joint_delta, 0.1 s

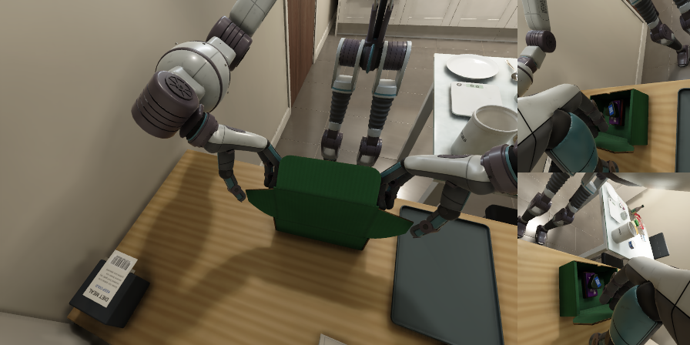R joints 61 26 -33 69 83 -103 -119, 768 -168 1038, 35 26 -90, -76 65 -11, 50, tips 21 23 153, 30 93 154, 6 94 154. L joints 92 41 -97 80 125 -62 -114, 742 130 1037, 39 -21 -90, 64 76 11, 51, tips 21 -22 153, 30 -93 155, 6 -93 154. Torso joints 569. Base. Camera 1033 13 1500, -52 -32 -79, -37 92 -13

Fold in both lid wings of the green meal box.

R500484493496491512505501t499500500m500500501 L500476492484504509498501t500500500i500500500 B500500500
